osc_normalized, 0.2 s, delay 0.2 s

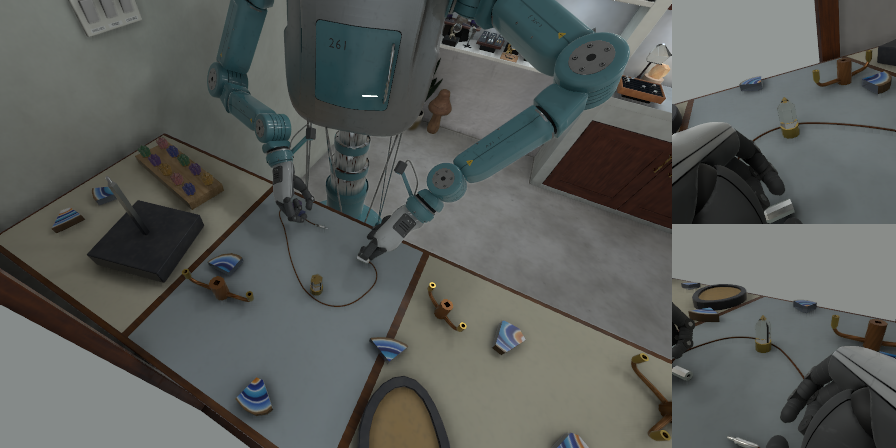R 430 -32 852, 7 62 -78, 99 -11 0, 7, tips 17 31 106, 18 62 108, 6 43 74. L 482 117 851, -12 -48 -87, -97 25 0, 14, tips 18 -26 107, 17 -66 108, 6 -44 74. Base. Camera 895 113 1415, -63 -10 -77, -23 97 6

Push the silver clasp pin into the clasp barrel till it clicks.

[0.000, 0.000, 0.000, 0.000, 0.000, 0.000, 0.86, 0.000, 0.000, 0.000, 0.000, 0.000, 0.000, 0.000, 0.000, 0.000, 0.000, 0.004, 0.001, 0.003, -0.004, -0.008, 0.79, 0.001, 0.025, 0.015, -0.009, -0.040, 0.019, -0.003, 0.001, 0.015, 0.000, 0.000, 0.000]
